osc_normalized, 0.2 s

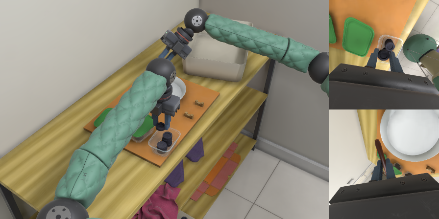R 961 -101 149, 15 71 -68, -56 -51 -66, 11. L 747 70 107, 0 0 -100, -93 -37 0, 32. Camera 72 632 972, 56 -48 -67, -65 -76 0

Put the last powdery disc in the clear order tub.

[-0.034, 0.055, -0.005, -0.048, 0.022, 0.074, 0.99, -0.120, 0.078, -0.063, -0.002, -0.012, -0.025, 0.53]
